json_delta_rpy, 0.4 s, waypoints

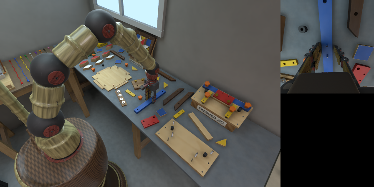R 623 -68 26, 1 0 -100, -9 -100 0, 43. Base. Camera 43 -505 820, 51 48 -71, 67 -74 -1

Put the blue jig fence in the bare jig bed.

{"arm": {"position": {"x": -0.4, "y": 0.2, "z": -0.2}, "grip": 0.20}}
